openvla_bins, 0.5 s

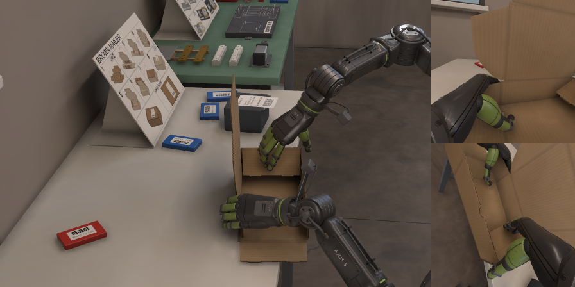R 184 34 1811, 1 69 72, -87 36 -33, 96, tips 15 -11 123, 21 106 124, 4 108 125, -13 106 122, -28 105 102. L 65 159 1662, -23 28 93, 96 22 17, 61, tips 17 -8 121, 21 -84 126, 4 -84 125, -12 -85 122, -28 -88 109. Base. Camera 1724, -4 -89 -45

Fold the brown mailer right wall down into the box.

119 124 143 145 58 114 255 128 128 128 128 128 128 127 127 128 128 129 128 128 128 128 128 128 128 128 128 128 180 128 128 128 128 128 128 128 128 128 128 128 128 129 129 127 128 128 128
